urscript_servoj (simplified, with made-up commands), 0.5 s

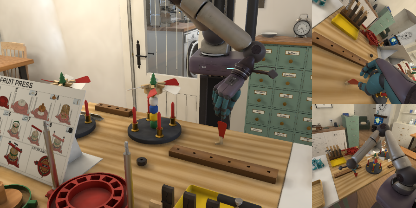R joints 20 59 62 116 80 -81 -59, 473 101 126, -9 -17 -98, 86 -50 1, 16, tips 15 31 124, 24 62 125, 6 62 125, -10 40 66, -21 39 60. Torso joints 740. Base. Camera 1442 183 537, -88 -31 -36, -32 95 -3
servoj([0.3417, 1.0244, 1.0840, 2.0246, 1.3947, -1.4117, -1.0351])
rq_move(212)
set_thumb([0.015, 0.031, 0.124])
set_index([0.024, 0.062, 0.125])
set_middle([0.006, 0.062, 0.125])
set_ring([-0.010, 0.040, 0.066])
set_little([-0.021, 0.039, 0.060])
set_torso([0.740])
set_base([0.000, 0.000, 0.0000])

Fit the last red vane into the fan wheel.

servoj([0.1237, 1.1223, 0.9906, 1.7701, 1.5419, -1.6396, -1.2656])
set_torso([0.741])
